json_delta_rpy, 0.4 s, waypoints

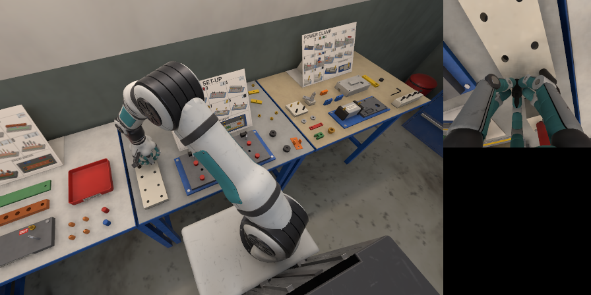R 566 277 54, 0 0 -100, 97 23 0, 21, tips 0 -18 147, 16 -6 147, 11 14 147, -11 16 147, -18 -6 147. Base. Head -23 55. Camera 9 160 825, 52 -23 -82, -40 -92 0

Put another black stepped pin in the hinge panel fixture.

{"arm": {"position": {"x": -0.2, "y": 0.3, "z": -0.2}, "rotation": {"roll": 0.1, "pitch": -0.1, "yaw": 0.0}, "grip": 0.00, "thumb": {"thumb_x": 0.0, "thumb_y": 4.2, "thumb_z": -0.5}, "index": {"index_x": -6.3, "index_y": 2.8, "index_z": -1.3}, "middle": {"middle_x": -3.6, "middle_y": -5.0, "middle_z": -1.3}, "ring": {"ring_x": 3.5, "ring_y": -4.3, "ring_z": -0.4}, "little": {"little_x": 5.7, "little_y": 2.0, "little_z": -0.4}}, "base": {"forward": -0.2, "left": -0.2, "turn_left": 0.0}}
